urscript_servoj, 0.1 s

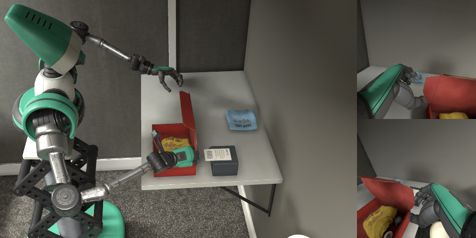R joints 22 63 -19 110 90 -38 24, 522 -197 205, 7 72 -69, 98 7 17, 36, tips 15 21 124, 21 72 125, 4 72 125, -12 73 122, -27 75 109. L joints 68 88 -81 122 10 -15 125, 526 253 227, 43 -65 -62, -90 -34 -27, 45, tips 15 -16 124, 21 -76 125, 4 -77 125, -12 -78 122, -28 -79 109. Torso joints 272. Base. Camera 376 -1496 1381, 8 79 -61, 100 -10 0
servoj([0.3793, 1.0910, -0.3374, 1.9141, 1.5640, -0.6680, 0.4149]) # right
rq_move(159) # right
set_thumb([0.015, 0.021, 0.124]) # right
set_index([0.021, 0.072, 0.125]) # right
set_middle([0.004, 0.072, 0.125]) # right
set_ring([-0.012, 0.073, 0.122]) # right
set_little([-0.027, 0.075, 0.109]) # right
servoj([1.1950, 1.5440, -1.4154, 2.1322, 0.1732, -0.2689, 2.1888]) # left
rq_move(135) # left
set_thumb([0.015, -0.016, 0.124]) # left
set_index([0.021, -0.076, 0.125]) # left
set_middle([0.004, -0.077, 0.125]) # left
set_ring([-0.012, -0.078, 0.122]) # left
set_little([-0.028, -0.079, 0.109]) # left
set_torso([0.272])
set_base([0.000, 0.000, 0.0000])

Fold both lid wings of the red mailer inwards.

servoj([0.4026, 1.0887, -0.3596, 1.9269, 1.4164, -0.6353, 0.6847]) # right
rq_move(158) # right
set_index([0.020, 0.073, 0.126]) # right
set_middle([0.004, 0.072, 0.126]) # right
set_ring([-0.013, 0.073, 0.122]) # right
set_little([-0.027, 0.074, 0.109]) # right
servoj([1.2753, 1.4958, -1.4527, 2.0436, 0.7022, -0.2310, 1.7459]) # left
set_ring([-0.012, -0.077, 0.122]) # left
set_base([0.000, 0.000, -0.0001])
